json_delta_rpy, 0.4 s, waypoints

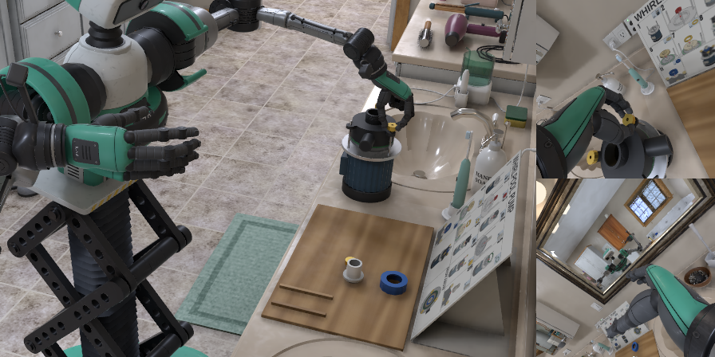R 426 -333 585, 31 95 -4, 95 -31 6, 96, tips 15 -12 123, 21 106 124, 4 106 125, -13 107 122, -28 104 102. L 462 538 230, -2 1 -100, -91 -40 2, 17, tips 15 -31 124, 24 -62 125, 6 -63 126, -10 -40 60, -21 -40 54. Base. Camera 1015 -1106 1077, -41 75 -51, 87 50 4

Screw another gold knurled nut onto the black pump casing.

{"right": {"position": {"x": 0.2, "y": -0.6, "z": -0.2}}, "left": {"position": {"x": -1.3, "y": 0.7, "z": -0.4}, "rotation": {"roll": -0.8, "pitch": -0.6, "yaw": -42.9}, "grip": 0.02, "thumb": {"thumb_x": 2.3, "thumb_y": -20.5, "thumb_z": -6.7}, "index": {"index_x": -1.8, "index_y": 10.2, "index_z": -3.5}, "middle": {"middle_x": 0.2, "middle_y": 11.0, "middle_z": -3.9}, "ring": {"ring_x": 0.1, "ring_y": -1.7, "ring_z": -3.5}, "little": {"little_x": -0.3, "little_y": -1.9, "little_z": -3.2}}, "base": {"forward": -0.1, "left": 0.0, "turn_left": 0.0}}
